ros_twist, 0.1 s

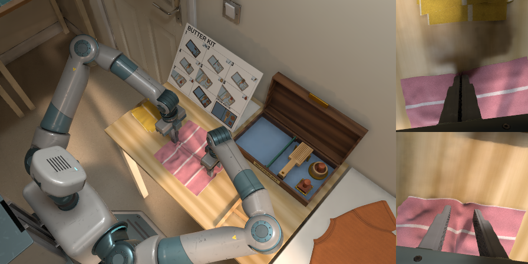R 533 -180 28, -1 5 -100, -100 -6 0, 42. L 521 41 14, 0 -5 -100, 100 6 0, 2. Base. Camera 98 -557 1259, 36 38 -85, 71 -71 -2

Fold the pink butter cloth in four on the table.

right_twist: {linear: {x: 0.001, y: 0.008, z: -0.021}, angular: {x: 0.00, y: 0.00, z: 0.00}}
right_gripper: {position: 0.042}
left_twist: {linear: {x: 0.000, y: 0.000, z: 0.000}, angular: {x: 0.00, y: 0.00, z: 0.00}}
left_gripper: {position: 0.005}
cmd_vel: {linear: {x: 0.000, y: 0.000}, angular: {z: 0.00}}
